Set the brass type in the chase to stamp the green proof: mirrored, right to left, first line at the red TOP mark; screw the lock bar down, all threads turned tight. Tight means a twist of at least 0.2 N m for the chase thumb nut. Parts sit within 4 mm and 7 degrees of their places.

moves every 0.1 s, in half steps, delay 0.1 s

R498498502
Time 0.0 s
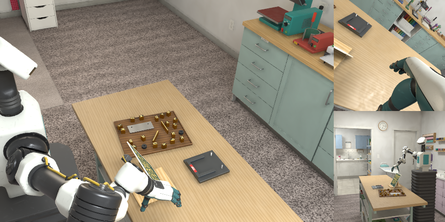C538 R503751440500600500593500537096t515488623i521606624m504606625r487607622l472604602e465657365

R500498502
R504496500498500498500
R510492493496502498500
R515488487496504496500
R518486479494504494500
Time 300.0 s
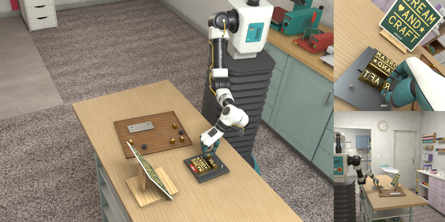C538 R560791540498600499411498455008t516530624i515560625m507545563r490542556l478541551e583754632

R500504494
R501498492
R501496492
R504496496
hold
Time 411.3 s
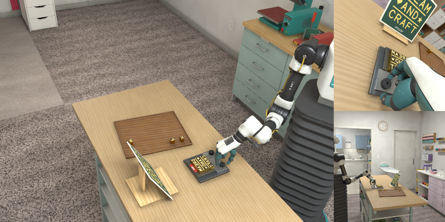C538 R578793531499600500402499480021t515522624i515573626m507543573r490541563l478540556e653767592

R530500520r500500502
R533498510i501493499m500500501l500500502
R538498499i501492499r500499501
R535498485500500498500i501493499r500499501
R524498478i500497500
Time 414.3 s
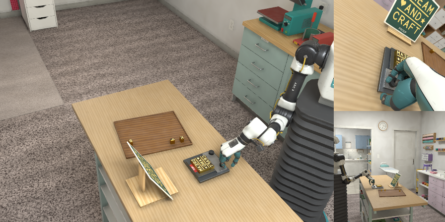C538 R581793526500600498402500479016t515523624i518563624m507544574r490540566l478540559e657768589

R497500542i495514501
R513498535
R524496520i499499500
R533496506i501494500
R536498495i502492500
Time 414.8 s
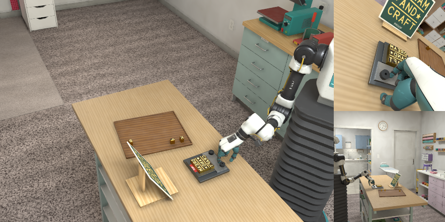C538 R582793535500600499402500480024t515522624i513580626m507544574r490540566l478540559e657768596

R533498485i502491500
R526498478i502490499
R510498471i502494499
R496498472i500498500
R480498475i500501500
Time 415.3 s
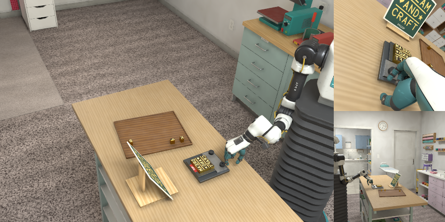C538 R587793530500600500402500480019t515522624i515569625m507544574r490540566l478540559e664769592

R473498482
R471498492
R474498502i499508501
R480498506i498510502
Ri497513502
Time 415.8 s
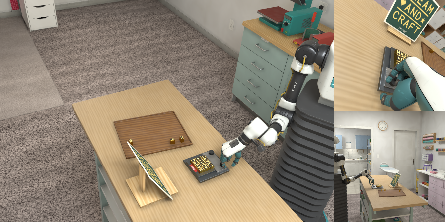C538 R582793527500600499402500480016t515523624i517564624m507544574r490540566l478540559e658768588

Ri497513502
Ri496511501
Ri497506500
Ri498502500
Ri499499500
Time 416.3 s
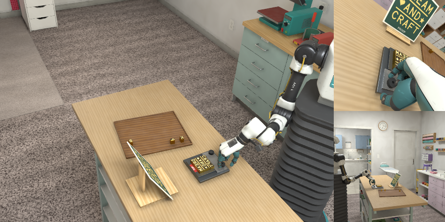C538 R580793527500600499402500480024t515523624i514579626m507544574r490540566l478540559e657767589

R502498504i500496500
R497498512i500494500
R494496523i500492499
R498496528i501491499
R506498528i501490499
R518498523i501490499
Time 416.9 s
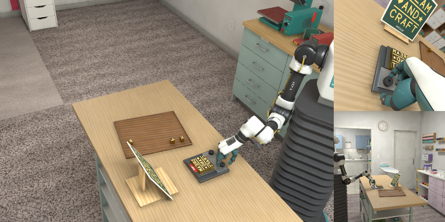C538 R579793531500600500402500480023t515522624i514578626m507544574r490540566l478540559e655768593

R527496516i501489499
R535496505
R538496495i502489498
R535498483
R522498478i501498500
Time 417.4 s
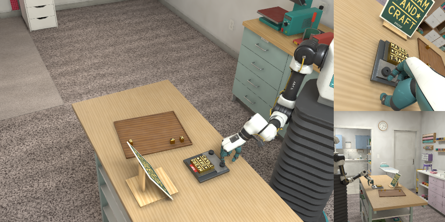C538 R585793534500600500402500481018t515522624i515568625m507544574r490540566l478540559e661769595

R506498473i500505501
R492498475
R480498477i499505501
R473496484
R471496492i499506501
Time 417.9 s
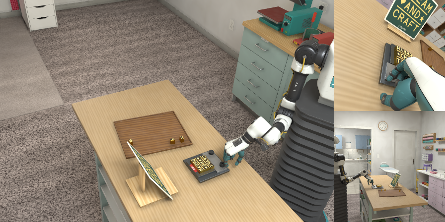C538 R586793528500600500402500480017t515523624i516566625m507544574r490540566l478540559e662768589

R472498504i499509501
R475498518i498512501
R482498527i497515502
R491498537i496516502
R499498542i496516502
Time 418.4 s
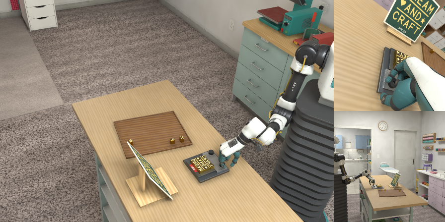C538 R581793527500600498402500479017t515523624i518565624m507544574r490540566l478540559e656768590

R513500535i496503500
R524496520i498498500
R534496503i500494500
R538496493i502492499
R531498484i502490499
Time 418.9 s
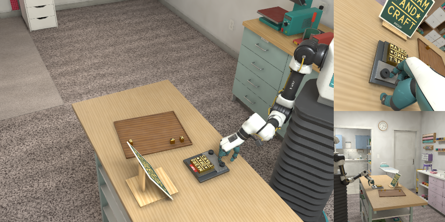C538 R583793535500600500402499480025t515522624i513581626m507544574r490540566l478540559e659769596

R524498474i503488499
R508498469i502493500
R494500472i500498500
R478498478i499501500
R471498484i499503500
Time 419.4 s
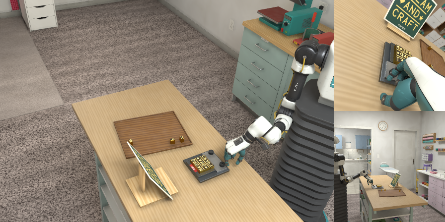C538 R587793529500600500402500480019t515522624i516568625m507544574r490540566l478540559e664768590

R471496494
R474496504i499507501
R477496516i498510502
R482498525i498511502
R491498537i497513502
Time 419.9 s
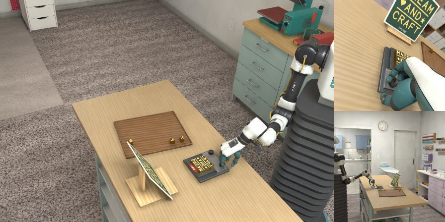C538 R581793527500600499402500480016t515523624i517564624m507544574r490540566l478540559e657768589

R505500540i497506500
R516498529i498499499
R525496516i499496499
R534496503i500495499
R538496493i500494500
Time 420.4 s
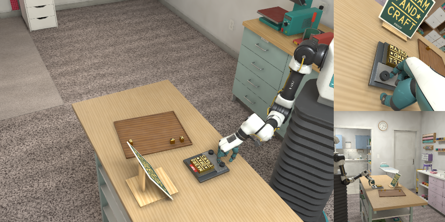C538 R581793535500600500402500480024t515522624i513578626m507544574r490540566l478540559e657768596

R531498484i501491500
R522498474i501491500
R508498469i501495500
R494498472i501499500
R478498478i501501500
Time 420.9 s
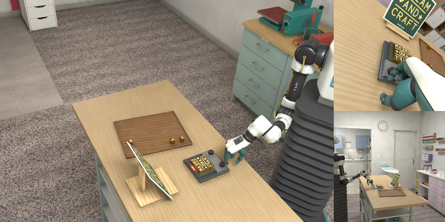C538 R588793531500600500402500480019t515522624i514570625m507544574r490540566l478540559e664769591

R471498486i500502500
R471496494
R476496502i499507501
R484496505i498509501
Ri498510501
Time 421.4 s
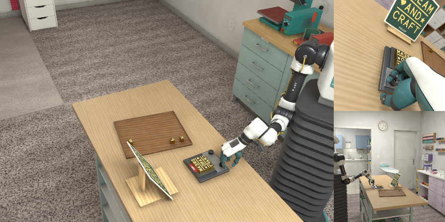C538 R582793527500600499402500480017t515523624i517565625m507544574r490540566l478540559e658768589

Ri497510501
Ri497508501
Ri497505500
Ri498502500
R500498506i499499500
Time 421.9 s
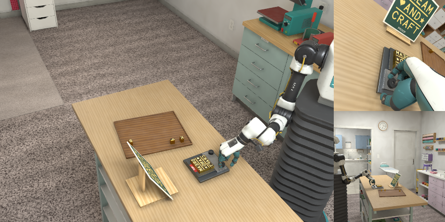C538 R581793527500600499402500480022t515523624i514576626m507544574r490540566l478540559e657767589

R495498514i499497500
R494498525i499496499
R498498530i500495499
R508498529i500493499
R518498525i501492499
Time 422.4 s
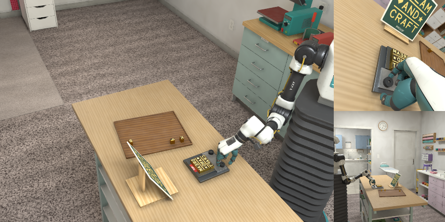C538 R579793531500600499402500480023t515522624i514578626m507544574r490540566l478540559e655768593

R527498518i501491499
R535498507i502490499
R540498497i502489499
R535498485i502490499
R524498476
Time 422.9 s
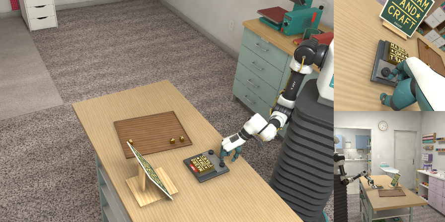C538 R585793535500600500402500481020t515522624i514571625m507544574r490540566l478540559e661769596

R508496473i500502501
R494498474i499505501
R480498477
R473498484
R471496494
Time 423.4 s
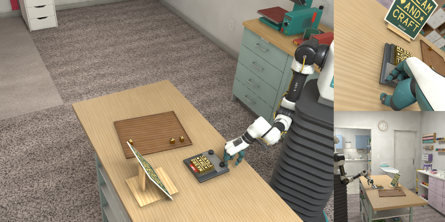C538 R586793528500600500402500480018t515523624i515568625m507544574r490540566l478540559e662768589

R474496502i499507501
R482496505i498512502
Ri498517503
Ri497520503
Ri497523503
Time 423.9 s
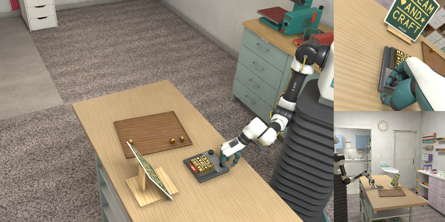C538 R582793527501600499402500480014t515523624i517559623m507544574r490540566l478540559e658768589

Ri496525503
R498496500i495527502
R506494494i495528502
R504486494i495527501
R498476496i498510499
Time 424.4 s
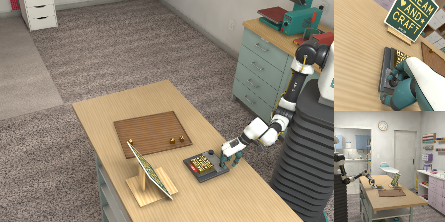C538 R582792526500600500402500480024t515523624i514579626m507544574r490540566l478540559e659768588

R488468503i502489500
R483470509i503483500
R479478514i502485500
R477486516
R485492513i500497500
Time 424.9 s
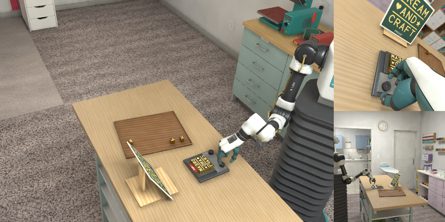C538 R579787528500600500402500480022t515522624i515574625m507544574r490540566l478540559e654767588

hold
hold
hold
hold
hold
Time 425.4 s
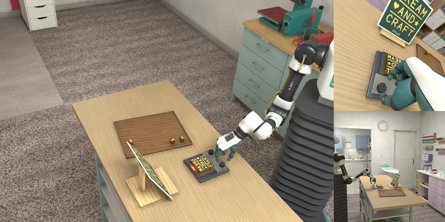C538 R576786529500600500402500480020t515523624i515572625m507544574r490540566l478540559e651766590

Rt500494501i501507501m499500506
Rt500483502i502516502m498507526
Rt500472501i505525501m497531545
Rt500471498i505527497m499552544
Ri506518497m500548526
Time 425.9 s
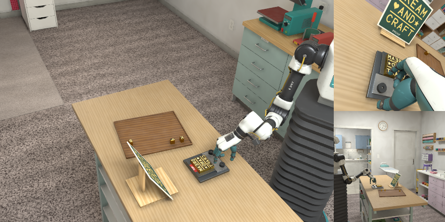C538 R576786529500600500402500480059t515501626i518592627m504558611r490540566l478540559e651766590

Ri505509498m503533506
Rm502518499
hold
R502496500500498500500t500507501i500492500m501490500
R502496500500492500500t500511501i500488500m500488500
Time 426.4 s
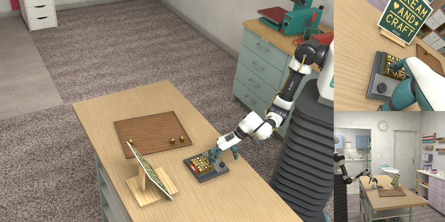C538 R576786529500600500402500480096t515488623i524604625m506605625r490540566l478540559e651766590

R502498500500484500500t500515501m500488500
R502498500500470500500t500513500i500489500m500488500
R502498500500458502500t500512500i500487500m500488500
R500496502500452502500t500513500i500487500m500488500
R502498502500450500500t500513500i500488500m500488500
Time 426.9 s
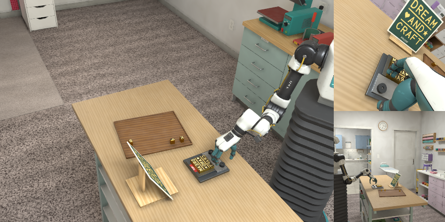C538 R576786529499600500410500457061t515508624i523583625m506583625r490540566l478540559e649766595

R502496500500452500500t500511500i500489500m500489500
R502498500500452500500t500509500i500495500m500495500
R502496500498450500500t500502500i500495500m500496500
R502498500500450500500t500503500
R500498500500450500500
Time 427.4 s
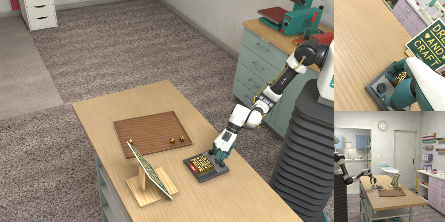C538 R576786530499600500437500422036t515521624i523572625m506572625r490540566l478540559e639763608

R500498500500450500500t500501500
R502498500500450498500t500501500
R502498500498452498500t500501500
R500496500498452500500
R500496500500450500500
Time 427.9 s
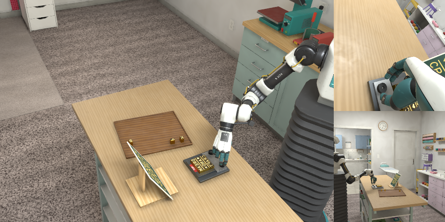C538 R576787530500600500476500403033t515523624i523570625m506571625r490540566l478540559e627756616

R502498498500450500500
R502498498500450500500
R502498500500452500500
R502496500500458500500
R502496500500470500500
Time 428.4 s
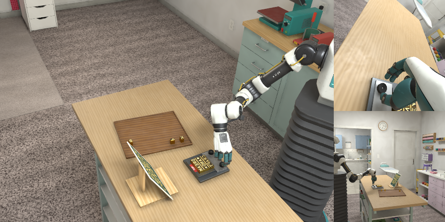C538 R576787530500600500520500402032t515523624i523570625m506571625r490540566l478540559e619751614

R502496500500480500500
hold
hold
R502498500500500500500
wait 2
R502502500
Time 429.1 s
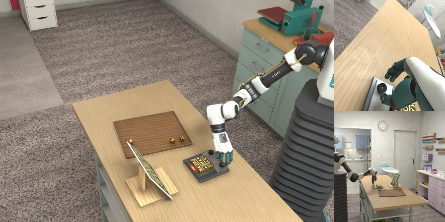C538 R576787530500600500532500405032t515523624i523570625m506571625r490540566l478540559e617750611

R502510500
R502520502
R500526502
R500524502
R502516502
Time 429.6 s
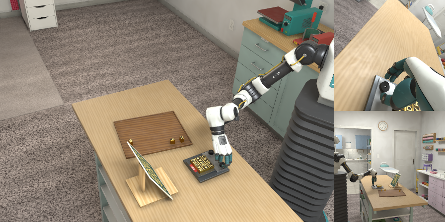C538 R576791530500600500532500405032t515523624i523570625m506571625r490540566l478540559e618751611

R502506500
hold
hold
Rt500505500i500495500m500495500
hold
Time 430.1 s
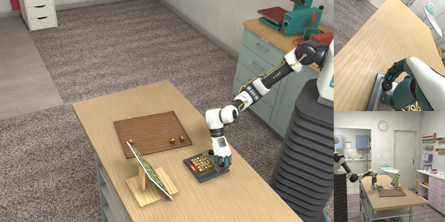C538 R576793530500600500532500405032t515523624i523570625m506571625r490540566l478540559e619751610

Rt500505500i500495500m500495500
Rt500505500i500499500
Rt500505500i500501500m500500499
Ri500501500
Rt500505499i500496499m500496499
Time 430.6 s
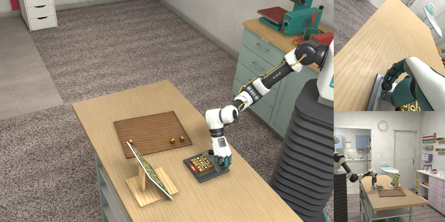C538 R576793530500600500532500405022t515530625i524567626m506567625r490540566l478540559e619751610

Rt501518494i499488497m500489497r500500498l501500498
Rt503530487i498482494m499482493r500500497
Rt504533484i497481493m499481491l501500497
Rt504534484i497481493m499481492r500500497
Rr500500497l501500498
R502496500500502500500r500500497l500500498
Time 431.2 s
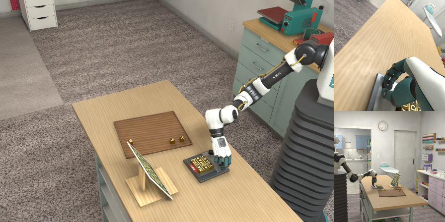C538 R576793530500600500532500405017t516533624i525564625m506564625r490540563l479540556e619751610

R502496500500506500500r500500497l500500498
R502496500500512500500
R504496500500522500500t503533484r500501497l500501498
R504496500500530500500
R504496500500532500500
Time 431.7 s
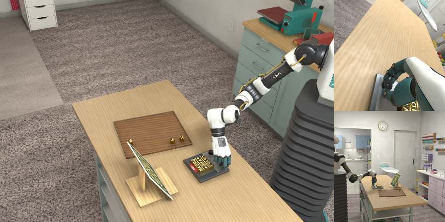C538 R576793530500600500521500402016t514533624i525564625m506564625r490540559l479540553e620752612

R502496500500532500500r499501498l500501498
R502496500500532500500
R502496500500532500500
R502496500500534500500t509533485i496483494m499481491r500502499
R500496500500534502500
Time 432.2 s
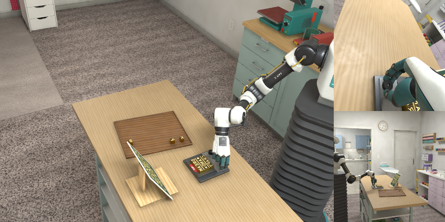C538 R576793530501600499492500400015t510533623i525562625m506565626r490541556l478542551e625754616

R500496500502532502500t512533484
R500496500502534500500
R500496502500534500500t515533484m499480490
R500496502500534502500
R500496502502534502500
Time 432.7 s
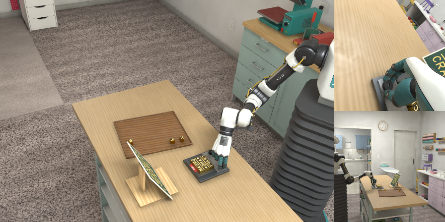C538 R576793530500600499464499407015t508534623i525562625m506566626r490543556l478542551e631758616

R500496502502534500500t517533484
R500496500502534500500
R500496502502534500500i495483493
R502496502502528500500
R502496502502520502500
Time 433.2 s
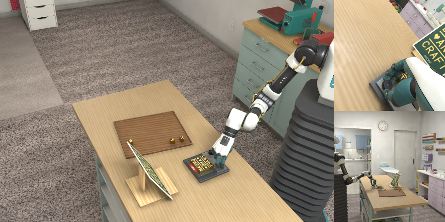C538 R576794530501600499439500421016t511533624i524563625m506565625r490543556l478542551e638762612

R500496502t516533484
hold
R500496502500502500500
hold
hold
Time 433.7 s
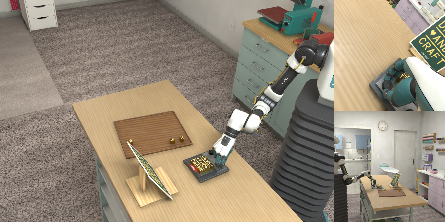C538 R576794530500600499435499424016t512533624i523564625m506565625r490543556l478542551e641764610

R500496502502508500500
R500496502502514500500t515534483i497481493
R500496502502520500500
R502496502502524502500
R502496502500524502500
